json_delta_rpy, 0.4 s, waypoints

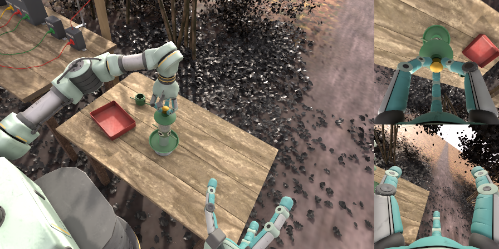R 413 -365 1237, 96 26 -7, 26 -97 -1, 142, tips 0 -82 147, 71 41 147, -71 41 147. L 589 69 1021, -1 0 -100, -90 44 1, 23, tips 0 19 146, 17 -9 147, -17 -11 147. Base. Camera 203 -333 1661, 49 36 -79, 70 -71 11

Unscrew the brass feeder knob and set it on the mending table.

{"right": {"position": {"x": -0.6, "y": 0.0, "z": 0.4}, "rotation": {"roll": -0.1, "pitch": 0.0, "yaw": 0.0}}, "left": {"position": {"x": -0.4, "y": -0.1, "z": 2.2}, "rotation": {"roll": -0.1, "pitch": 0.0, "yaw": -30.6}, "grip": 0.22, "thumb": {"thumb_x": 0.0, "thumb_y": 4.5, "thumb_z": 0.3}, "index": {"index_x": 3.4, "index_y": -1.5, "index_z": -0.6}, "middle": {"middle_x": -2.9, "middle_y": -2.2, "middle_z": -0.6}}, "base": {"forward": 0.0, "left": -0.1, "turn_left": 0.0}}
